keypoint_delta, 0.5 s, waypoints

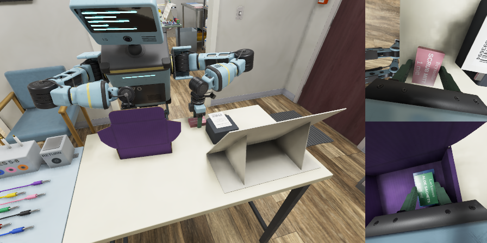R -235 575 593, 7 91 -40, -99 1 -15, 43. L 64 603 754, 0 100 1, 21 1 -98, 68. Base. Camera 618, -2 62 78, 100 2 0

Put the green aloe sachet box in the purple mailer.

R500500500515501503485501498 L501499501497501507500501490
